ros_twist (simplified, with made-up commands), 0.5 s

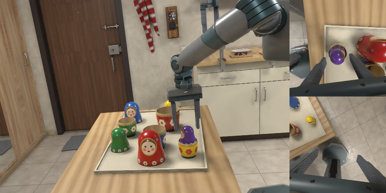R 443 13 1311, 0 0 -100, 0 -100 0, 128. L 240 624 993, 0 0 -100, 72 69 0, 76. Base. Camera -365 1520 1461, 64 -71 -29, -76 -64 -11

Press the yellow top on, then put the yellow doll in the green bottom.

right_twist: {linear: {x: -0.001, y: -0.001, z: 0.000}, angular: {x: 0.00, y: 0.00, z: 0.00}}
right_gripper: {position: 0.128}
left_twist: {linear: {x: 0.102, y: -0.103, z: 0.088}, angular: {x: 0.00, y: 0.00, z: 0.00}}
left_gripper: {position: 0.076}
cmd_vel: {linear: {x: 0.000, y: 0.000}, angular: {z: 0.000}}
